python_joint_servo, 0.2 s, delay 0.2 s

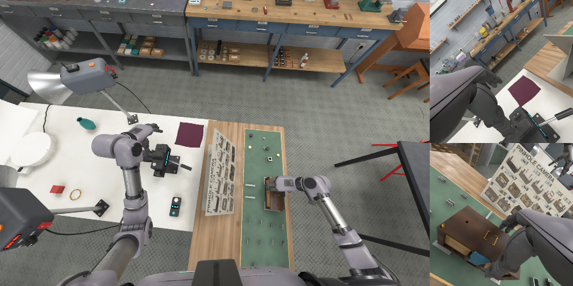R joints -24 40 105 75 -70 -83, 251 -350 100, -1 1 -100, 13 99 1, 87, tips 15 -4 124, 25 97 125, 5 97 125, -12 42 60, -27 38 55. L joints 8 10 122 21 -94 -10, 480 270 319, 0 0 -100, -94 34 0, 96, tips 15 12 123, 26 -105 124, 5 -106 125, -16 -106 122, -40 -102 103. Torso joints 732. Base. Head -3 69. Camera 216 -3 939, 36 -2 -93, -5 -100 0
right.servo_j([-0.424, 0.690, 1.839, 1.306, -1.225, -1.452])
right.gripper.move(0.087)
right.move_thumb(0.015, -0.004, 0.124)
right.move_index(0.025, 0.097, 0.125)
right.move_middle(0.005, 0.097, 0.125)
right.move_ring(-0.012, 0.042, 0.060)
right.move_little(-0.027, 0.038, 0.055)
left.servo_j([0.148, 0.175, 2.135, 0.363, -1.635, -0.174])
left.gripper.move(0.096)
left.move_thumb(0.015, 0.012, 0.123)
left.move_index(0.026, -0.105, 0.124)
left.move_middle(0.005, -0.106, 0.125)
left.move_ring(-0.016, -0.106, 0.122)
left.move_little(-0.040, -0.102, 0.103)
torso.move(0.732)
base.move(0.000, 0.000, 0.000)
head.move(-0.050, 1.200)

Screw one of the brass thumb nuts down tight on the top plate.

right.servo_j([-0.449, 0.783, 1.908, 1.361, -1.164, -1.346])
right.move_thumb(0.015, -0.005, 0.124)
right.move_index(0.026, 0.098, 0.125)
right.move_ring(-0.012, 0.041, 0.065)
right.move_little(-0.028, 0.038, 0.059)
left.servo_j([0.149, 0.175, 2.134, 0.363, -1.635, -0.174])
